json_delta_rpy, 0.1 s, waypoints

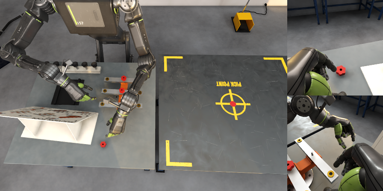R 442 29 173, -28 49 -82, 88 48 -1, 29, tips 15 16 124, 15 77 125, 6 44 74, -10 40 66, -21 39 60. L 616 120 93, 2 -58 -81, -100 -5 1, 29, tips 15 -16 125, 15 -78 126, 6 -43 74, -10 -40 66, -22 -39 60. Base. Camera 845 345 965, -45 -4 -89, -5 100 -3

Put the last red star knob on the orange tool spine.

{"right": {"position": {"x": 0.2, "y": 0.4, "z": -0.2}, "thumb": {"thumb_x": 0.1, "thumb_y": -0.4, "thumb_z": 0.1}, "middle": {"middle_x": 0.0, "middle_y": -0.3, "middle_z": -0.1}, "ring": {"ring_x": 0.0, "ring_y": 0.0, "ring_z": -0.8}, "little": {"little_x": -0.2, "little_y": 0.4, "little_z": -0.2}}, "left": {"position": {"x": 26.0, "y": -6.0, "z": -8.7}, "rotation": {"roll": 0.3, "pitch": -0.6, "yaw": 2.4}, "thumb": {"thumb_x": 0.1, "thumb_y": -0.1, "thumb_z": 0.0}, "index": {"index_x": 0.0, "index_y": 0.2, "index_z": 0.0}, "middle": {"middle_x": 0.0, "middle_y": 0.0, "middle_z": 0.1}, "ring": {"ring_x": -0.1, "ring_y": -0.9, "ring_z": -1.5}, "little": {"little_x": 0.2, "little_y": 0.0, "little_z": 0.0}}, "base": {"forward": 0.7, "left": -0.8, "turn_left": 0.0}}
